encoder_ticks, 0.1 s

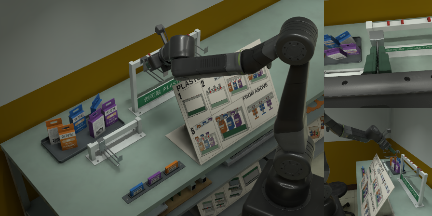R joints -10 14 96 -40 35 -122, 608 -36 273, 68 -25 -69, -36 -93 -1, 3. Torso joints 370. Base. Camera -143 1178 1363, 37 -64 -67, -87 -49 -2
1933,2212,3137,1588,2443,656,3,370,0,0,2048

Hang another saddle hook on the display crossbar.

2028,2205,3133,1673,2401,515,0,370,0,0,2048
